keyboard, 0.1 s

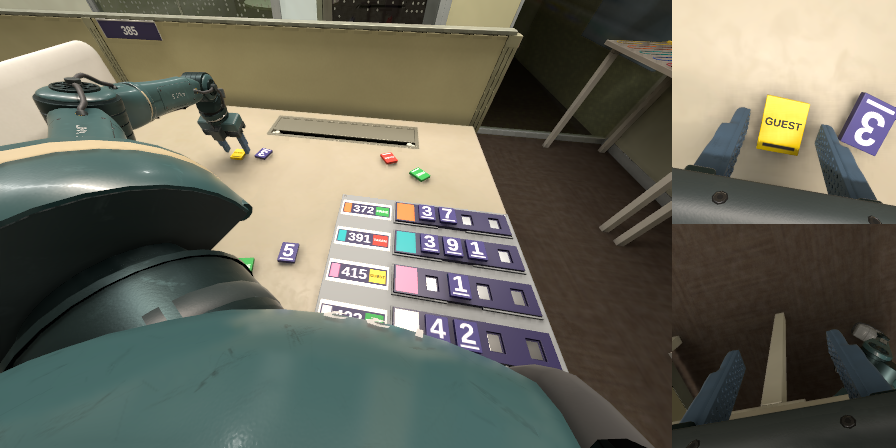R 570 346 110, 1 100 0, -18 0 -98, 72. L -318 426 681, 6 96 26, 98 -2 -17, 58. Base. Head 42 49. Camera 457, 0 76 65, 100 0 0

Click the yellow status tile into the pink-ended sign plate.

L> f3
